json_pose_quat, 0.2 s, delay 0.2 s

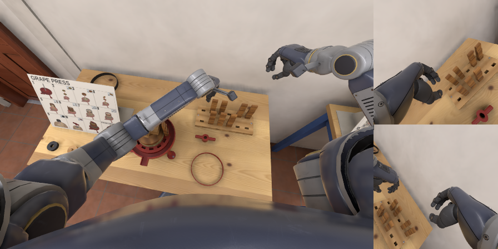R 467 -342 408, 17 4 -98, 96 20 17, 16, tips 15 31 124, 24 63 125, 6 62 125, -10 40 66, -22 39 59. L 495 -147 247, 0 -1 -100, -87 50 -1, 21, tips 15 -29 124, 24 -65 125, 6 -66 125, -10 -40 66, -21 -39 59. Base. Head -5 65. Camera 94 -8 844, 42 -4 -91, -9 -100 0
{"right": {"position": [0.467, -0.342, 0.408], "rotation": [0.054, 0.628, 0.773, 0.069], "gripper": 0.016, "thumb": [0.015, 0.031, 0.124], "index": [0.024, 0.063, 0.125], "middle": [0.006, 0.062, 0.125], "ring": [-0.010, 0.040, 0.066], "little": [-0.022, 0.039, 0.059]}, "left": {"position": [0.495, -0.147, 0.247], "rotation": [0.002, 0.501, -0.866, 0.005], "gripper": 0.021, "thumb": [0.015, -0.029, 0.124], "index": [0.024, -0.065, 0.125], "middle": [0.006, -0.066, 0.125], "ring": [-0.010, -0.040, 0.066], "little": [-0.021, -0.039, 0.059]}, "base": [0.000, 0.000, 0.000], "head": [-0.089, 1.135]}

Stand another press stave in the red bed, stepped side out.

{"right": {"thumb": [0.015, 0.032, 0.124], "index": [0.024, 0.062, 0.125], "middle": [0.006, 0.063, 0.125], "little": [-0.021, 0.040, 0.058]}, "left": {"position": [0.475, -0.174, 0.181], "rotation": [-0.001, 0.605, -0.796, 0.000]}}
